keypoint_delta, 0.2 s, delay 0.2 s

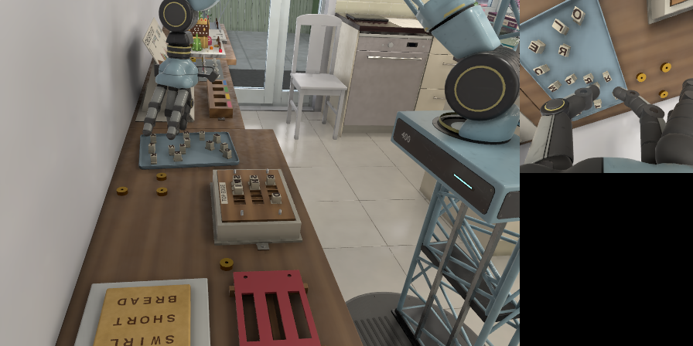R -188 438 1034, -1 99 -11, -21 -11 -97, 22, tips 0 -24 176, 30 124 157, 0 22 178, -30 124 157. Base. Camera 545, 3 48 87, 100 -7 0

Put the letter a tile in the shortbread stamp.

R419526577489501505528500496t500500500i500500500m500500500r500500500
